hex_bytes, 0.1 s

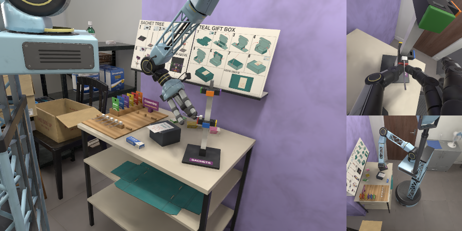R 106 357 913, 66 65 -37, -28 -25 -93, 0, tips 0 -13 176, 30 100 174, 0 11 179, -30 107 171. Base. Camera 552, 3 37 93, 100 -7 0

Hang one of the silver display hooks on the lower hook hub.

800800800800800800FD0800800800800800800800800800800800800800800800
